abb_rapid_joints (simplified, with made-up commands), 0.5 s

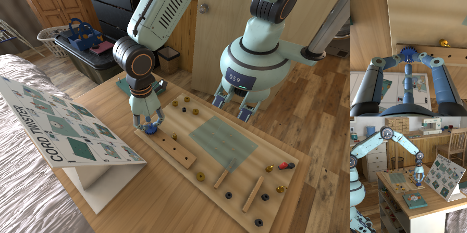R joints 11 42 83 2 46 -75, 550 -115 862, 0 0 -100, 47 88 0, 20, tips 0 -18 146, 16 9 147, -16 9 147. Torso joints 270. Base. Camera 741 173 1306, -47 -42 -78, -64 76 -2
MoveAbsJ [11.3,42.3,83.4,2.0,46.3,-74.8], v10, fine, tool0;
g_MoveTo 20.2;
Set_thumb [0.0,-18.0,146.3];
Set_index [15.7,9.0,146.8];
Set_middle [-15.8,9.1,146.7];
Set_torso [269.9];
Set_base [0.0,0.0,0.0];

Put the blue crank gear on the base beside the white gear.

MoveAbsJ [11.3,43.4,83.5,2.0,45.1,-74.8], v30, fine, tool0;
g_MoveTo 17.6;
Set_thumb [0.0,-16.1,146.3];
Set_index [13.1,7.5,146.9];
Set_middle [-13.2,7.6,146.8];
